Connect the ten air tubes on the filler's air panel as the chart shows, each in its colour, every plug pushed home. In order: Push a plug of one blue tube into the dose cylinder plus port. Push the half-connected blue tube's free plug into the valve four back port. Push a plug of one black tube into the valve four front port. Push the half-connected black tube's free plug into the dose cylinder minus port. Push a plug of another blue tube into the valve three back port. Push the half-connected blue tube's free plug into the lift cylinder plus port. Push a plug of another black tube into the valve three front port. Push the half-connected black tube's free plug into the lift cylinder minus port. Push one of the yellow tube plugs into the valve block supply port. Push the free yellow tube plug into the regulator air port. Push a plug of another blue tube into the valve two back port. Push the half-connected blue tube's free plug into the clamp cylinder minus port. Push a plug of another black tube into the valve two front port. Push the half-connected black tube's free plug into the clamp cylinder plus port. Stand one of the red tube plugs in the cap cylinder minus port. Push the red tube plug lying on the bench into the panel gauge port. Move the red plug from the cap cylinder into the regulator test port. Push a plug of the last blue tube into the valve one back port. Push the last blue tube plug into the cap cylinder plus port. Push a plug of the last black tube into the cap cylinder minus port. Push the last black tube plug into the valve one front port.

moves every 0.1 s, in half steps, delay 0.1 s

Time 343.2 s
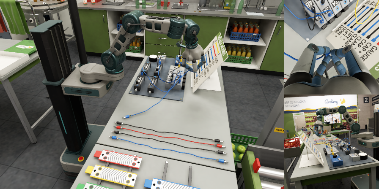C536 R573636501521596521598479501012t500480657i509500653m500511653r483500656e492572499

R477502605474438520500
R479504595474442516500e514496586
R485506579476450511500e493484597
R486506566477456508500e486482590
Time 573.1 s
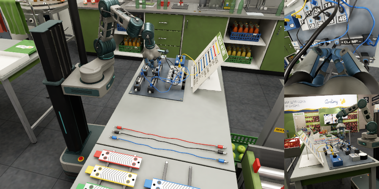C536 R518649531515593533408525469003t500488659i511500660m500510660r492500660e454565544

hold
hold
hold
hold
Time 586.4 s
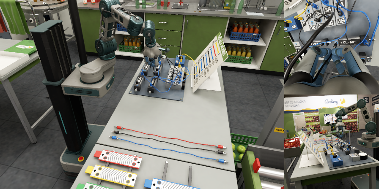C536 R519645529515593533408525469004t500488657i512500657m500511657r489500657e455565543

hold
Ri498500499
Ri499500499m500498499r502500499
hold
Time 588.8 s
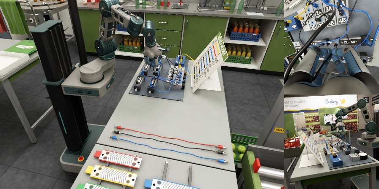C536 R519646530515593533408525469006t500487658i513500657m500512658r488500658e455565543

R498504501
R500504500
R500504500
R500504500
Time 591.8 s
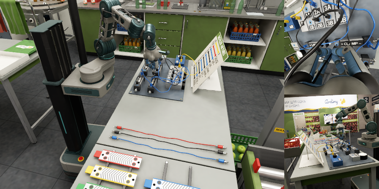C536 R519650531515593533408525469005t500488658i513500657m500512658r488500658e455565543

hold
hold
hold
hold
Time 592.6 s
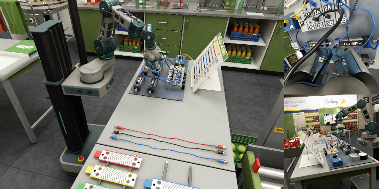C536 R519650531515593533408525469005t500488658i513500657m500512658r488500658e455565543

hold
hold
hold
hold
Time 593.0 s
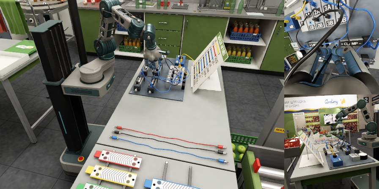C536 R519650531515593533408525469005t500488658i513500657m500512658r488500658e455565543

hold
hold
hold
hold
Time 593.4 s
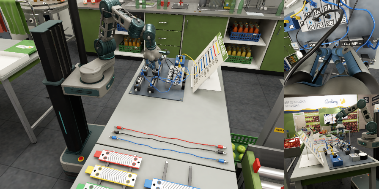C536 R519650531515593533408525469005t500488658i513500657m500512658r488500658e455565543

hold
hold
hold
hold
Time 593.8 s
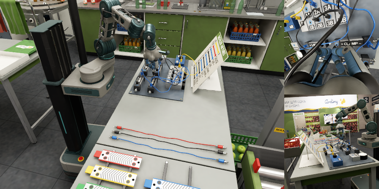C536 R519650531515593533408525469005t500488658i513500657m500512658r488500658e455565543

hold
hold
hold
hold
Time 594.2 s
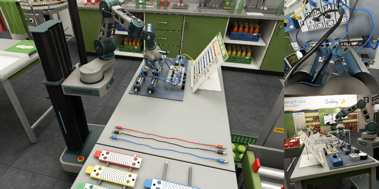C536 R519650531515593533408525469005t500488658i513500657m500512658r488500658e455565543

hold
hold
hold
hold
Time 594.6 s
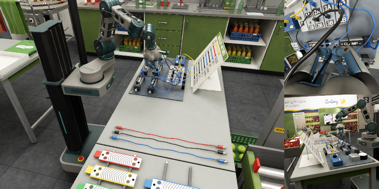C536 R519650531515593533408525469005t500488658i513500657m500512658r488500658e455565543

hold
hold
hold
hold
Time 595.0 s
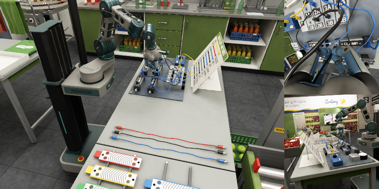C536 R519650531515593533408525469005t500488658i513500657m500512658r488500658e455565543

hold
hold
hold
hold
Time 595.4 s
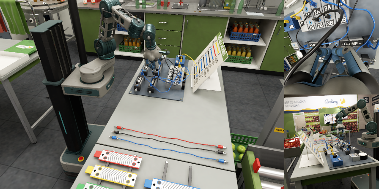C536 R519650531515593533408525469005t500488658i513500657m500512658r488500658e455565543

hold
hold
hold
hold
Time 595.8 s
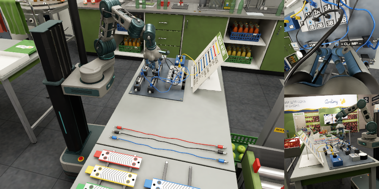C536 R519650531515593533408525469005t500488658i513500657m500512658r488500658e455565543

hold
hold
hold
hold
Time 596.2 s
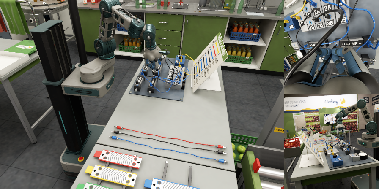C536 R519650531515593533408525469005t500488658i513500657m500512658r488500658e455565543

R502502499
R502504499
R504506500
R504508500
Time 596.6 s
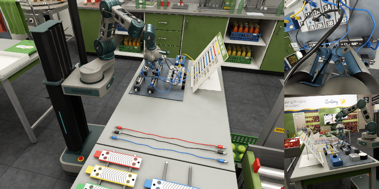C536 R519651531515593533408525469005t500488658i513500657m500512658r488500658e456565543

R504508500
R504508498
R502508499
R502506499
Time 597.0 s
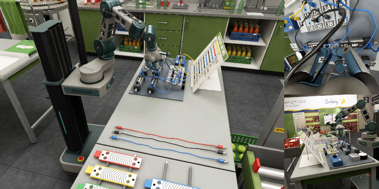C536 R520653531515593533408525469005t500488658i513500657m500512658r488500658e457566542

hold
hold
hold
hold
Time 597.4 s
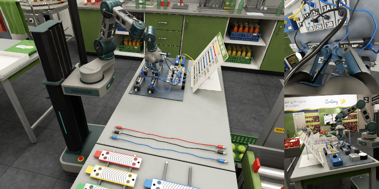C536 R521653531515593533408525469005t500488658i513500657m500512658r488500658e457566542

hold
hold
hold
hold
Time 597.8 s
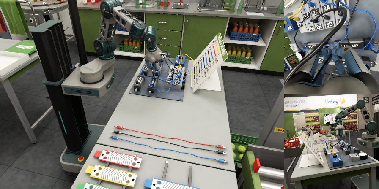C536 R520653531515593533408525469005t500488658i513500657m500512658r488500658e457566542

hold
hold
hold
hold
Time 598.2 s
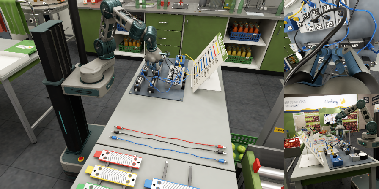C536 R520653531515593533408525469005t500488658i513500657m500512658r488500658e457566542

hold
hold
hold
hold
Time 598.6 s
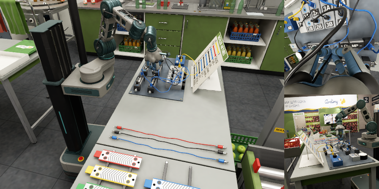C536 R520653531515593533408525469005t500488658i513500657m500512658r488500658e457566542

hold
hold
hold
hold
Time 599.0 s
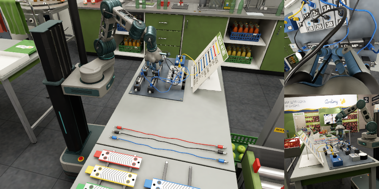C536 R520653531515593533408525469005t500488658i513500657m500512658r488500658e457566542

hold
hold
hold
hold
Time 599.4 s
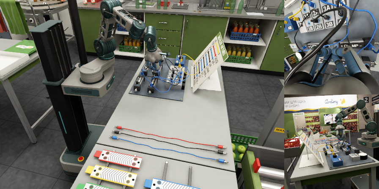C536 R520653531515593533408525469005t500488658i513500657m500512658r488500658e457566542

hold
hold
hold
hold
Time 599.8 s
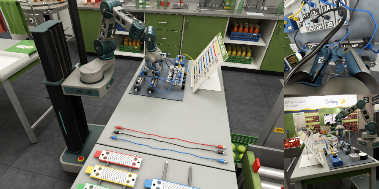C536 R520653531515593533408525469005t500488658i513500657m500512658r488500658e457566542

hold
hold
hold
hold
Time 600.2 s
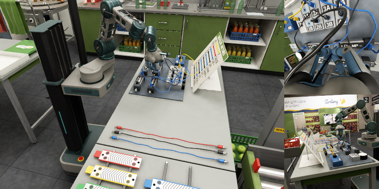C536 R520653531515593533408525469005t500488658i513500657m500512658r488500658e457566542

hold
hold
hold
hold
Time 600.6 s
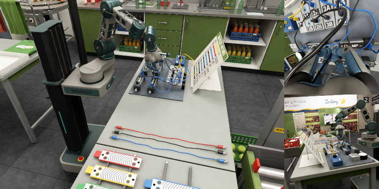C536 R520653531515593533408525469005t500488658i513500657m500512658r488500658e457566542

hold
hold
hold
hold
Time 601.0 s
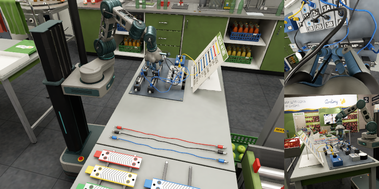C536 R520653531515593533408525469005t500488658i513500657m500512658r488500658e457566542

hold
hold
hold
hold
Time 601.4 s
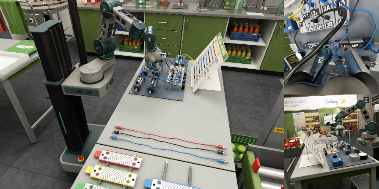C536 R520653531515593533408525469005t500488658i513500657m500512658r488500658e457566542

hold
hold
hold
hold
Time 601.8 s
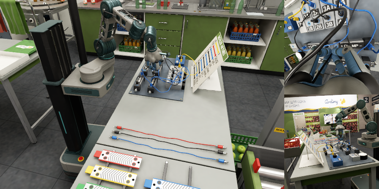C536 R520653531515593533408525469005t500488658i513500657m500512658r488500658e457566542

hold
R501504502
hold
R501506502
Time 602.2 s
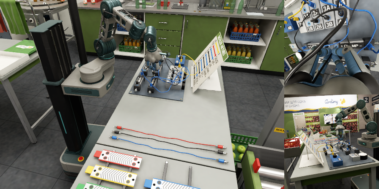C536 R521654531515593533408525469005t500488658i513500657m500512658r488500658e457566542

R500506500
R501506502
R501506502
hold
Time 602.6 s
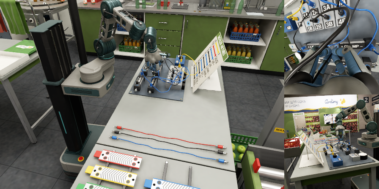C536 R521655531515593533408525469005t500488658i513500657m500512658r488500658e457566542

hold
hold
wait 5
R497490499
R495478498
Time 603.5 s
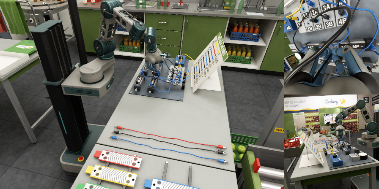C536 R521655531515593533408525469005t500488658i513500657m500512658r488500658e457566543

R492470497
R493468499
R493470499
R493476499
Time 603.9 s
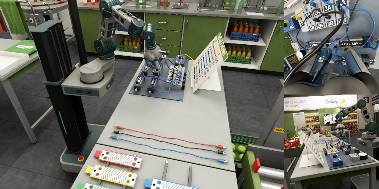C536 R519648531515593532408526469005t500488658i513500657m500512658r488500658e455564544

R496486500t500500499i499500500m500501500r499500500
hold
hold
hold
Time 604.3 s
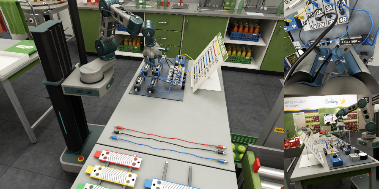C536 R518646531515593533408525469007t500487657i513500658m500513658r487500658e454564544

hold
hold
Rt500504501i495500500m500494500r506500500
hold
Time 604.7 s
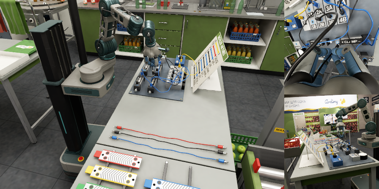C536 R518646531515593533408525469007t500487657i513500658m500513658r487500658e454564544

Rt500505500i494500499m500494499
Rt500507499i492500499m500492499r508500499
Rt500508498i491500498m500491498r509500498
Rt500509498i491500498m500490498r510500498
